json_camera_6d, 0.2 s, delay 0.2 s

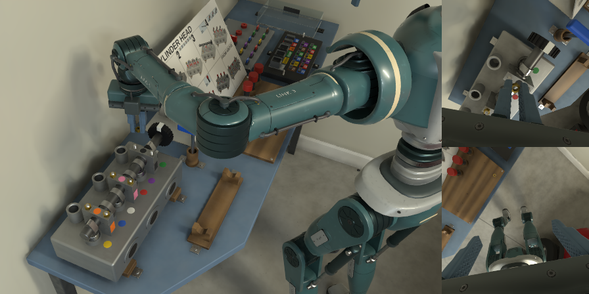R 404 -398 1157, -7 69 72, 88 -29 37, 110. L -197 -48 1040, -7 69 72, 100 8 2, 12. Base. Camera 942, 7 -69 -72
{"right": {"position": [0.404, -0.398, 1.157], "rotation": [-0.466, -0.659, 0.590, 0.882, -0.290, 0.373], "gripper": 0.110}, "left": {"position": [-0.197, -0.048, 1.040], "rotation": [0.042, -0.719, 0.694, 0.997, 0.079, 0.022], "gripper": 0.012}, "base": [0.000, 0.000, 0.000]}

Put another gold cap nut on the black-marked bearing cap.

{"right": {"position": [0.404, -0.398, 1.158], "rotation": [-0.466, -0.659, 0.590, 0.881, -0.290, 0.373], "gripper": 0.110}, "left": {"position": [-0.209, -0.025, 1.050], "rotation": [-0.051, -0.722, 0.690, 0.996, 0.012, 0.086], "gripper": 0.000}, "base": [0.000, 0.000, 0.000]}
